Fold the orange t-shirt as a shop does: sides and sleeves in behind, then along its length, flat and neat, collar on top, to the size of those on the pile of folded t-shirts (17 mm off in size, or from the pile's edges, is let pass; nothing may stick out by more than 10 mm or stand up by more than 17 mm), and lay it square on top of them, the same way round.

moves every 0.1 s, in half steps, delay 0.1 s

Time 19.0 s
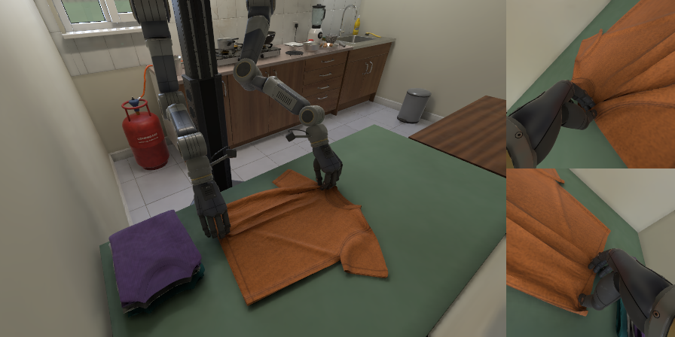C538 R474636360500600499545500411058t515511624i521584625m504583624r487578622l472580610e427582452 L558636401500600499455501589000t516456622i521441626m505442625r488448622l472447609e495565478

Rt500493500i500506500m500507501r500506500l500504500
Rr500504500l500504500
R499506501t500497500i500499501r500502500l500501500
Rt500508501i500493501m500499501r500497500l500497500
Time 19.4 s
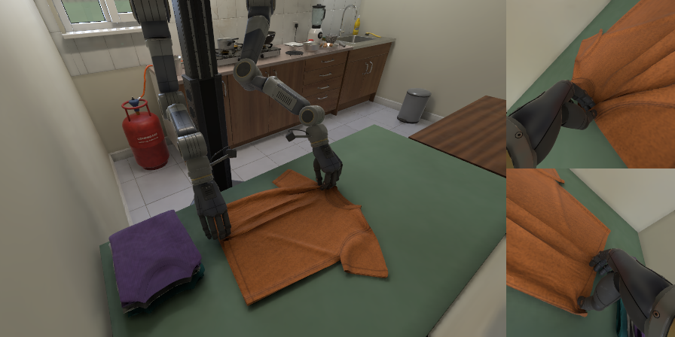C538 R474636360500600500545500411068t515505624i521591624m504587625r487584622l472586609e427582452 L558636401500600499455501589000t516456622i521441626m505442625r488448622l472447609e495565478

Rt501519499i500488500m500496500
Rt501528498i500485500m500493500
Rt502524496i500488499m500492499r500497500l500498500
R499506504t501512498m500491499r500494500l500494500
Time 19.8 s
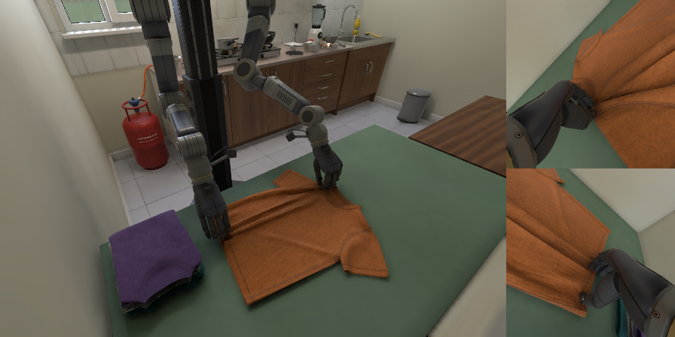C538 R474636359500600499545500411047t515520624i521579625m504584625r487581622l472583609e427582452 L558636401500600499455501589000t516456622i521441626m505442625r488448622l472447609e495565478

Rt500501500i500495500m500492500r500491500l500491500
Rt499496502r500492500l500492500
Rt499495502r500494500l500495500
Rt499496501m500497500r500496500l500496500
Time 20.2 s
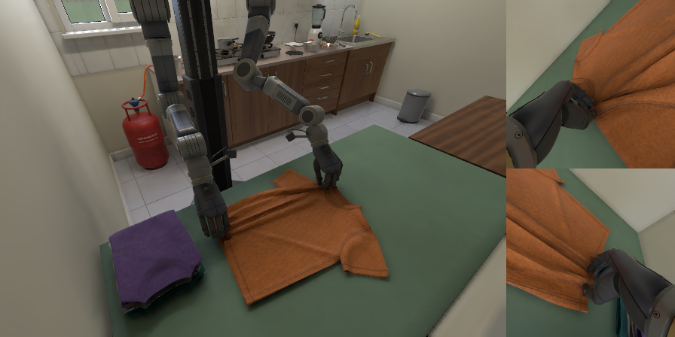C538 R474636359500600499545499411029t516530622i521573625m504575624r487573622l472574609e427582452 L558636401500600499455501589000t516456622i521441626m505442625r488448622l472447609e495565478

Rt500497501r500497500
Rt500497501m500498501l501498500
Rt500496501r500498500
Rl500499500
R499504504t500495501i500501500m500501500r500501500l500501500
